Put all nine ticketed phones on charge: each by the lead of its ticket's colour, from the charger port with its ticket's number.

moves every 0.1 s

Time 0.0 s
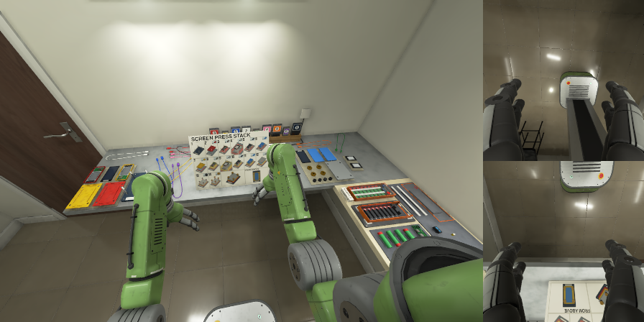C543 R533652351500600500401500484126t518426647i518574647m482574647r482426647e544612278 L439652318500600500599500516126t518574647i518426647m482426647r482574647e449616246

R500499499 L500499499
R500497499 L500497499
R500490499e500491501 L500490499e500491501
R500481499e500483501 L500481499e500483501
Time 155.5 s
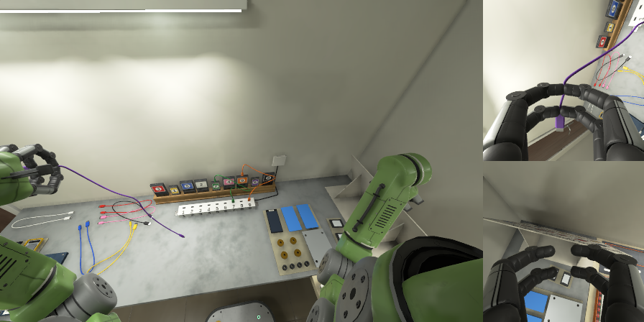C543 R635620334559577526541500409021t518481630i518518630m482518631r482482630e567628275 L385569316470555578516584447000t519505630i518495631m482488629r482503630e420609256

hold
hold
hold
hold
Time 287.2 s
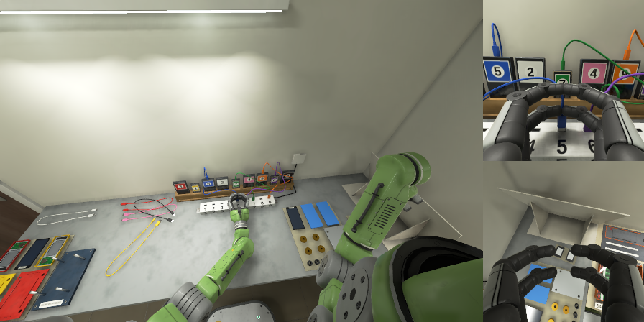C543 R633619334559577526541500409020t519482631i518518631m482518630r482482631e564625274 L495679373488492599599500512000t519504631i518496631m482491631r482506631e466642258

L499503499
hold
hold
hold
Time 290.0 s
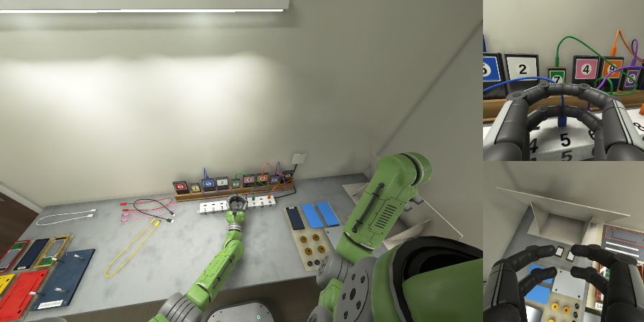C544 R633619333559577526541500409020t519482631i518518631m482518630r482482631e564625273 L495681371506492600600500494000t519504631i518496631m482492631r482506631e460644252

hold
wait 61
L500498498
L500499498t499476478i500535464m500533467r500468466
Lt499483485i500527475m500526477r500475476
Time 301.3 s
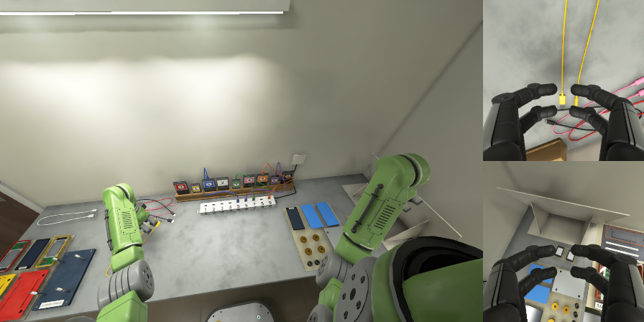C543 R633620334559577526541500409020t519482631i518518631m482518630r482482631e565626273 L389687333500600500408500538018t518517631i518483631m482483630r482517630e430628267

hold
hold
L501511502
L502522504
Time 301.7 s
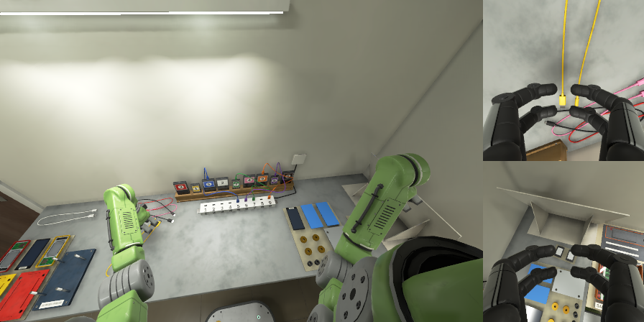C543 R633620334559577526541500409020t519482631i518518631m482518630r482482631e565626273 L390690334500600499408500538018t518517631i518483631m482483630r482517630e430628268

L503527504
L502524503
L501521501
L500517500
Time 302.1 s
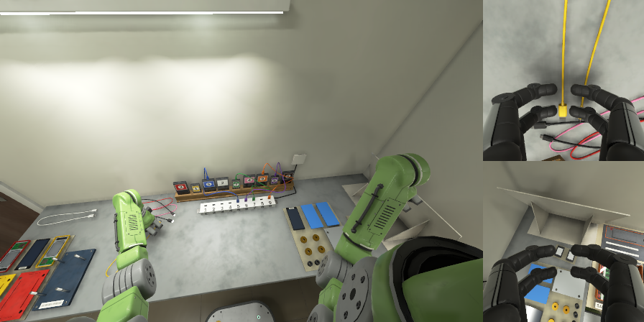C543 R633620334559577526541500409020t519482631i518518631m482518630r482482631e565626273 L390700335500600499408500538018t518517631i518483631m482483630r482517630e429631269

L500512499
L500508499
L500506498
L500505499
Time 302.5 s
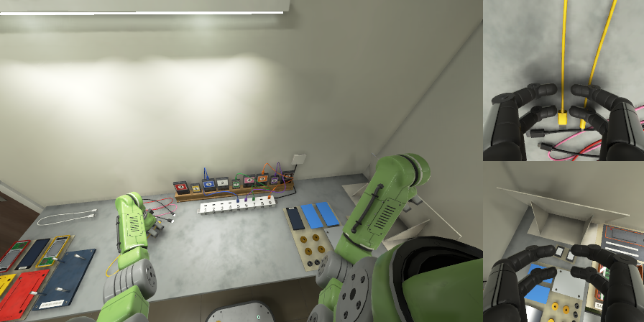C543 R633620334559577526541500409020t519482631i518518631m482518630r482482631e565626273 L390703335500600500408500538017t518517631i518483631m482483630r482516630e429632269

hold
hold
hold
Lt500498500i500502500m500502500r500498501
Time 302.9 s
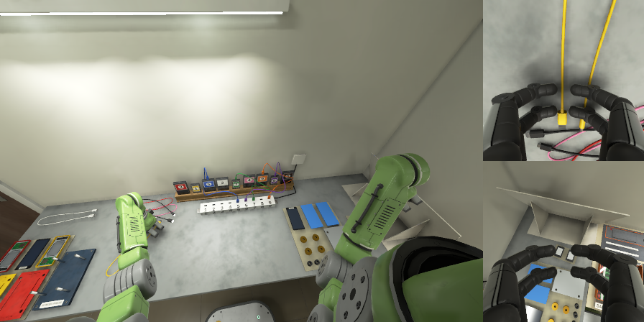C543 R633620334559577526541500409020t519482631i518518631m482518630r482482631e565626274 L390703335500600500408500538017t518517631i518484630m482483630r482516630e429632269

Lt500496500i500505500m500505500r500496500
Lt500496500r500496500
Lt500496500i500505500m500505500r500495500
Lt500497500i500504500m500504500
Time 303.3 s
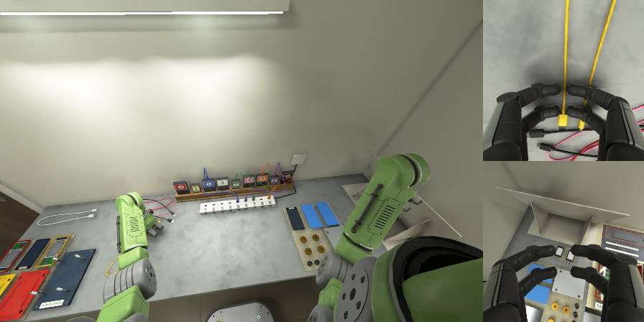C543 R633620334559577526541500409020t519482631i518518631m482518630r482482631e565626273 L390703335500600500408500538007t518512630i518489630m482489630r482512630e429632269

Lt500497500i500504500m500504500r500496500
Lt500497500i500504500m500504500r500496500
Lt500496501i500504501m500504501r500496501
Li500504500m500502500r500496500
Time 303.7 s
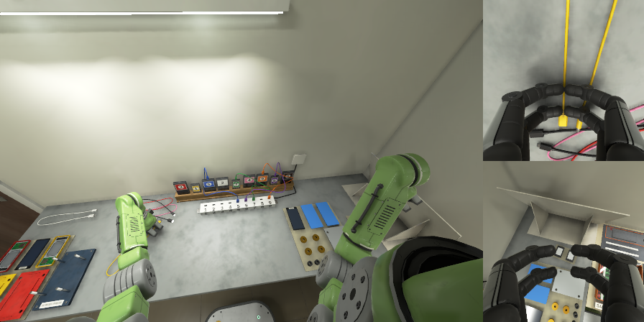C543 R633620334559577526541500409020t519482631i518518631m482518630r482482631e565626273 L390703335500600500408500538000t518508630i518493630m482492631r482509631e429632269

Lt500496500i500505500m500499500r500501500
Lt500495500i500506500
Lt500499499i500501499m500501499r500499499
Lt500496497i500507496m500507497r500493497
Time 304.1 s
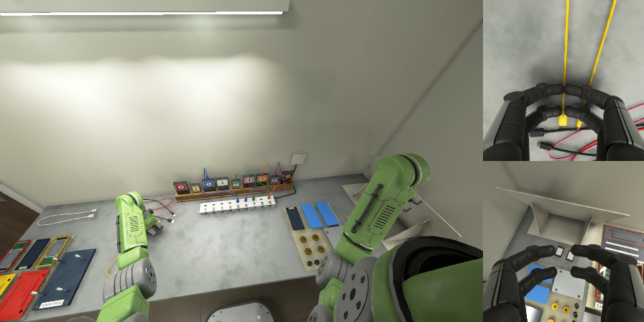C543 R633620334559577526541500409020t519482631i518518631m482518630r482482631e565626274 L390703335499600500408499538000t518507632i518494632m482492630r482509630e429632269

Lt500495496i500508495m500508496r500491496
Lt500496497i500507496m500506497r500493497
hold
Lt500495497i500508496m500507497r500493497
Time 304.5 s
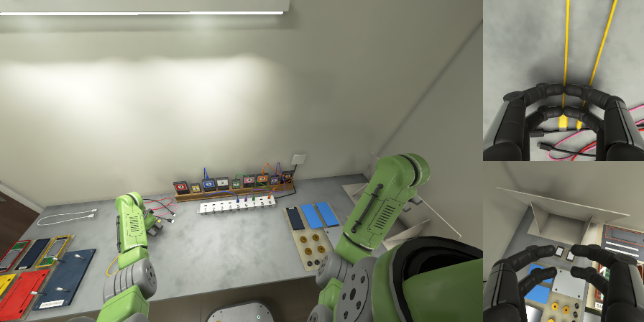C543 R633620334559577526541500409020t519482631i518518631m482518630r482482631e565626274 L390703335500600500408500538000t518507631i518494631m482493630r482508630e429632269

Li500509495m500508496r500492496
L501501498t500494496r500491496
L501498498t500493496i500510494m500509495r500490495
L501492498t500493495i500511493m500510494r500490494
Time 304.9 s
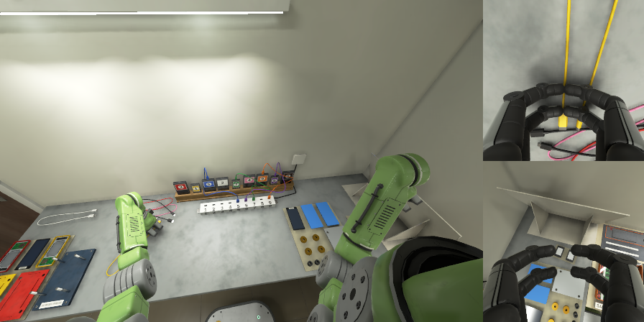C543 R633620334559577526541500409020t519482631i518518631m482518630r482482631e565626273 L390703335500600500408500538000t518507631i518494631m482493631r482507631e429632269

L500485499t500492495i500512493m500511494r500489494
L500479499i500512492m500512493r500488493
L500475499t500491494i500513491m500512492r500488492
L503474499501502505500i500514491m500513492r500487492
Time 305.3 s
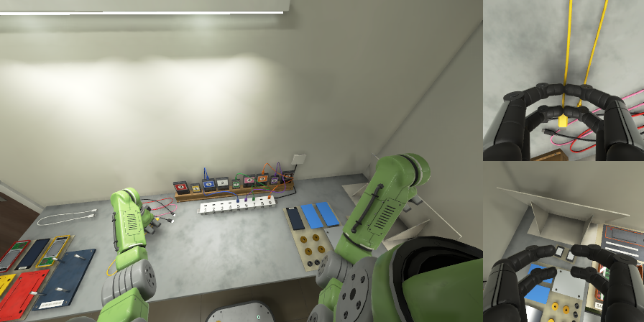C543 R633620334559577526541500409020t519482631i518518631m482518630r482482631e565626273 L390694335499600500408499538000t518507631i518494631m482493631r482507631e430630268

L506474501501505513500t500490493i500515490m500514491r500486491
L511477502502508520500
L514478503502510524500t500489493i500516489m500515490r500484490
L517480503503512527500t500489492i500517488m500516489r500484489
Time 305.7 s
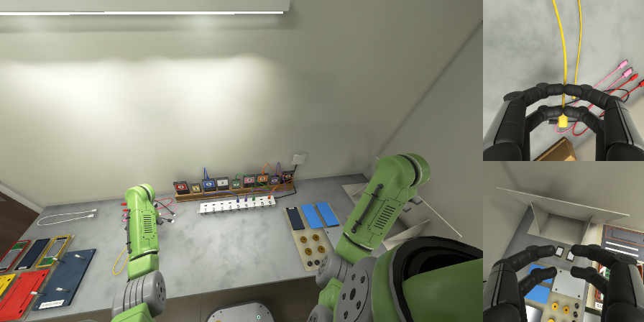C543 R633620334559577526541500409020t519482631i518518631m482518630r482482631e565626273 L394684336471596505417472549000t518507631i518494631m482493631r482507631e438632263

L519481504503513527500t500488491m500517488r500483488
L521484503503514527500i500518487m500518488r500482488
L523486503503514527500t500487491i500519486m500519487r500482487
L524488502504515526500t500487490i500520485r500481486
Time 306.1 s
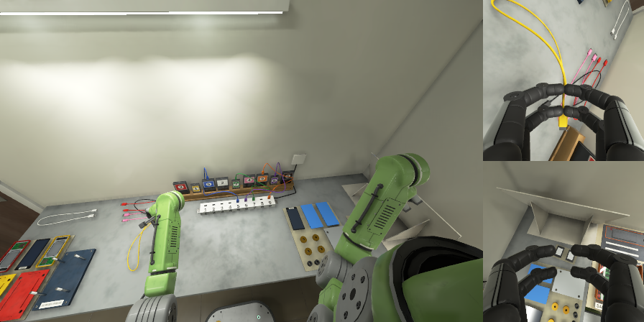C543 R633620334559577526541500409020t519482631i518518631m482518630r482482631e565626273 L402677338439577518445443561000t518507631i518494631m482493631r482507631e448636252

L524490502504516525500t500486490m500520486r500480486
L524491501504517525500t500486489i500521484m500521485r500479485
L525492502504517525500t500485489i500522484
L525493503503517525500i500523483m500522484r500478484
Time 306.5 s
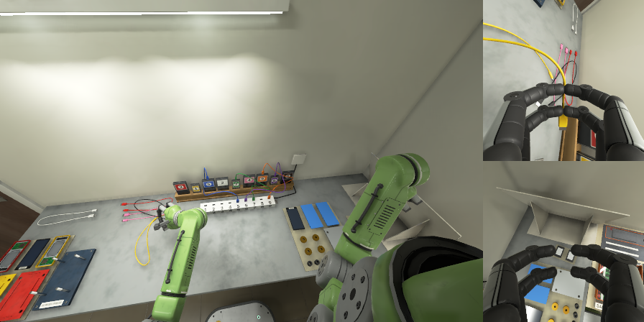C543 R633620334559577526541500409020t519482631i518518631m482518630r482482631e565626274 L412672340423551538483427566000t518507631i518494631m482493631r482507631e451640241

L525495505503518525500t500484488i500523482m500523483r500477483
L525496507503519524500t500484487i500524481m500523482r500477482
L526497509502519523500i500525480m500524481r500476481
L526497510501519523500t500483487m500525481
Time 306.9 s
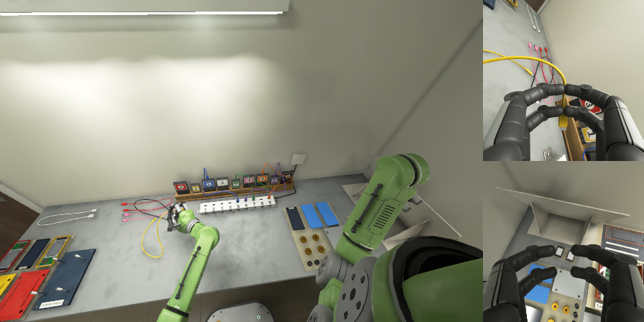C543 R633620334559577526541500409020t519482631i518518631m482518630r482482631e565626274 L422670345423523559526427563000t518507631i518494631m482493631r482507631e450642235

L526498510501520523500t500482486i500526479m500525480r500475480
L527500509501520523500t500482485i500526478m500526479r500474479
L528501509500520523500
L528501509499521523500t500481485i500527477m500527478r500473478
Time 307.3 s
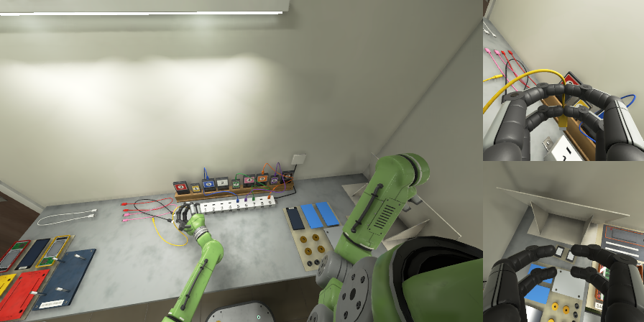C543 R633620334559577526541500409020t519482631i518518631m482518630r482482631e565626274 L435669350439500579564442550000t518507631i518494631m482493631r482507631e449644231

L527502509498521523500t500481484i500528476m500528477r500472477
L527503510497520522500t500480483i500529475m500528476r500472476
L527503513496520522500i500529474m500529475r500471475
L523504516495519523500
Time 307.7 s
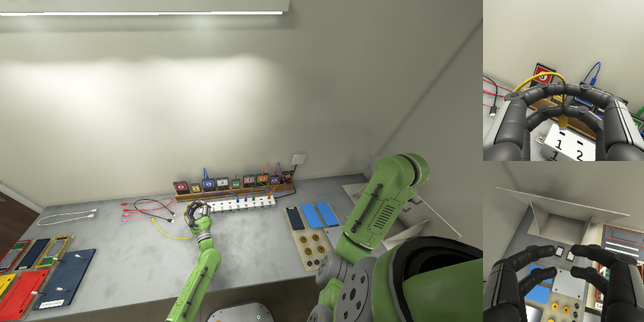C543 R633620334559577526541500409020t519482631i518518631m482518630r482482631e565626274 L447670355466489593591469529000t518506631i518494631m482493631r482507631e449645229

L518506520494517523500t500479482i500530473m500530474r500470474
L510508522494514520500i500530472m500530473r500470473
L502510522493511517500t500478481i500531471m500531472r500469472
L497511517494506511500
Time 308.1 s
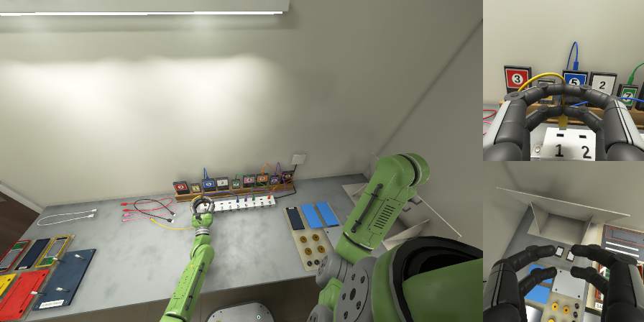C543 R633620334559577526541500409020t519482631i518518631m482518630r482482631e565626274 L452674365486491599599498513000t518506631i518494631m482493631r482507631e450647233

L496511510497503505500t501478480i500532470m500532471r500468471
L498509504i500532469m500532470r500468470
Lt500477479i500533468m500533469r500467469
Li500533467m500533468r500467468
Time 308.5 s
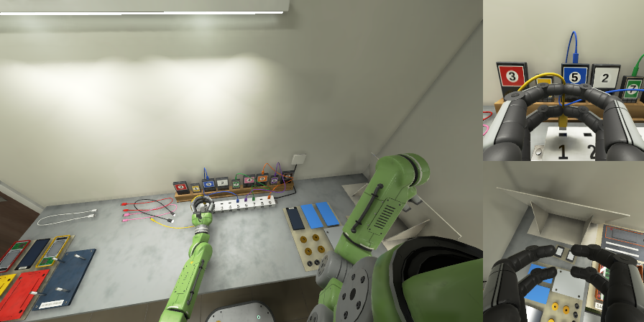C543 R633620334559577526541500409020t519482631i518518631m482518630r482482631e565626273 L451677367488492599599500512000t519506631i518494631m482493631r482507631e450647236

L499499499t499476478m500533467r500467467
Li500534465m500534466r500466466
Lt500476477
Li500534464m500534465r500466465
hold
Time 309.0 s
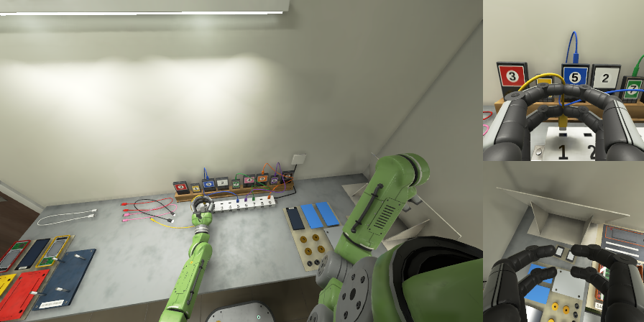C543 R633620334559577526541500409020t519482631i518518631m482518630r482482631e565626273 L451677367488492599599500512000t518505631i518494631m482493631r482507631e450647236

L500501499500499500500
L500503499
L500504499m500535465r500465465
L500504499i500535464
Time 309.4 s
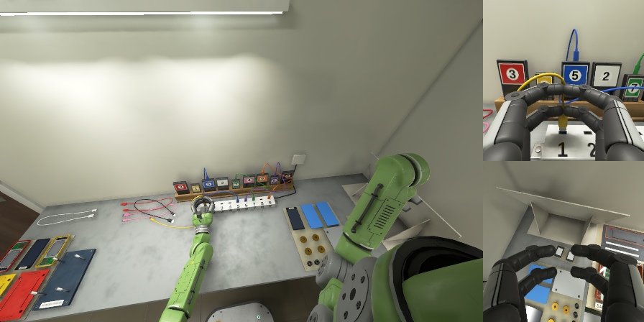C543 R633620334559577526541500409020t519482631i518518631m482518630r482482631e565626274 L451678367487493599599500513000t518505631i518494631m482493631r482507631e450647237

L500504499500499500500
L499504499t500476477
L499504499
L499504499
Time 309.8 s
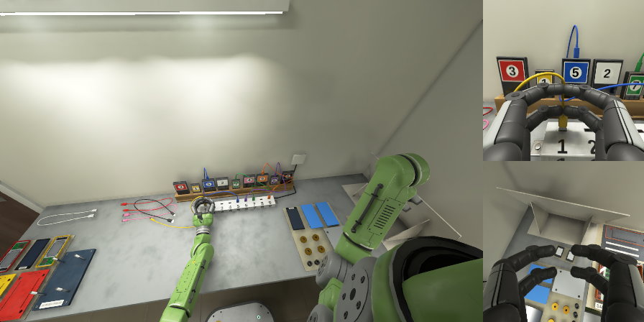C543 R633620334559577526541500409020t519482631i518518631m482518630r482482631e565626273 L451680367486492599599500514000t518506631i518494631m482493631r482507631e451647238

L500504497
L500505495
L499507495
L499510496
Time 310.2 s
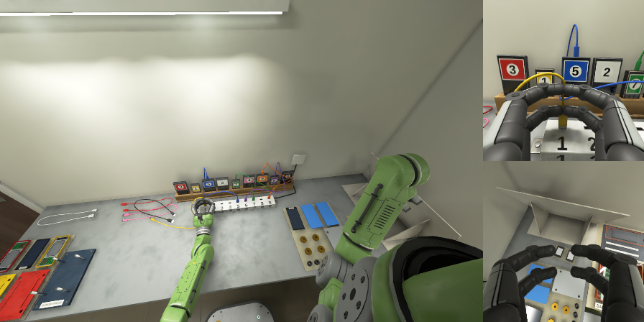C543 R633620334559577526541500409020t519482631i518518631m482518630r482482631e565626274 L451681367486491599599500514000t518506631i518495631m482493631r482507631e451648239

L499511496
L499512496
L499510496m500535464r500465464
hold
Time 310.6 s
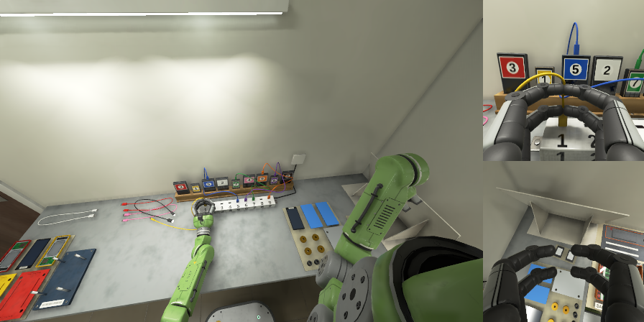C543 R633620334559577526541500409020t519482631i518518631m482518630r482482631e564626274 L451682367486491599599500514000t518506631i518495631m482493631r482507632e451648240

hold
hold
L499507496
L499505497
L499502497
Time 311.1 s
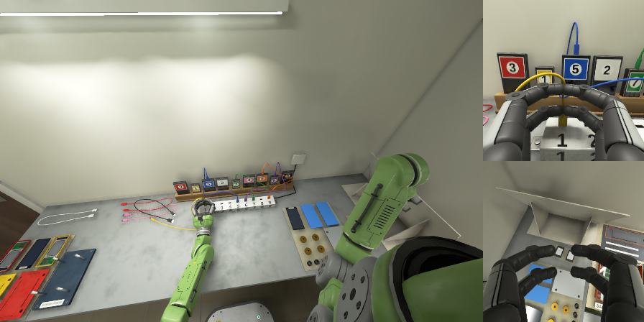C543 R633620334559577526541500409020t519482631i518518631m482518630r482482631e565626274 L451682367486491599599500514000t518506631i518495631m482493632r482507632e451648240

L499500497
L500498497
L500497497
hold
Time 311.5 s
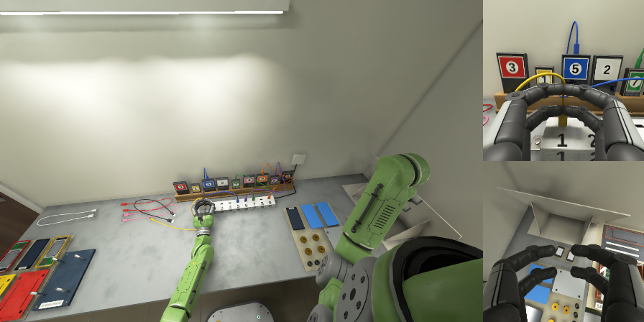C544 R633620334559577526541499409020t519482631i518518631m482518630r482482631e565626273 L452682366486492599599500514000t518506631i518495631m482493632r482507632e451648238

hold
L499498497
L499499498i500534464
L500499498500500500500t501483484i500527475m500527475r500473475
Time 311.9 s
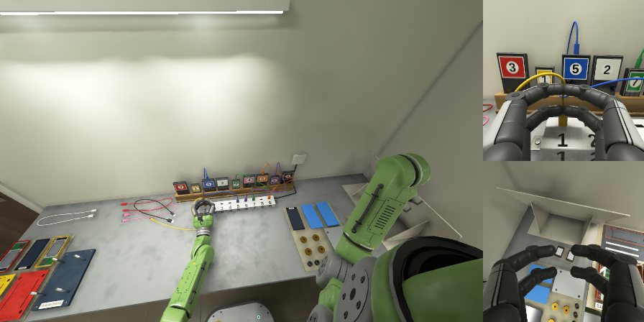C543 R633620334559577526541500409020t519482631i518518631m482518630r482482631e565626273 L451682366486492599599500514000t518506631i518495631m482493632r482507632e451648238

Lt501498494i500507491m500508491r500492491
Lt500510499i500491499m500493498r500508498
Lt500511500i500487500m500490499r500510499
L499500498t500511502i500486502m500489501r500512501
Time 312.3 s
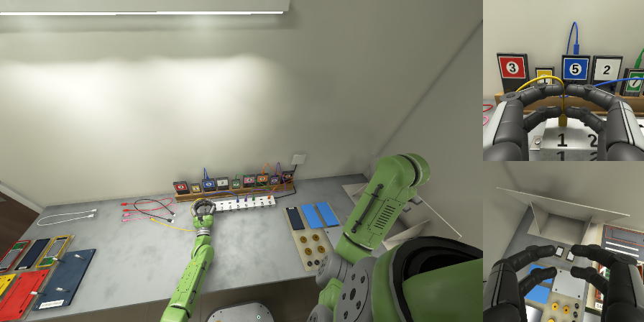C543 R633620334559577526541500409020t519482631i518518631m482518630r482482631e565626273 L452682366486492599599500514008t518513630i518489629m482489629r482512629e451648238

Lt500504501i500493501m500494501r500506501
Li500499500r500501500
Lt500499500r500499500
Lm500501500e500504498
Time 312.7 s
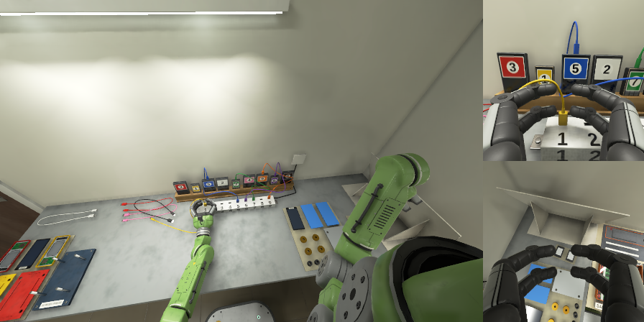C543 R633620334559577526541500409020t519482631i518518631m482518630r482482631e565626274 L451682366486492599599500514019t518518631i518483630m482483630r482517630e451648238

hold
hold
hold
hold
hold
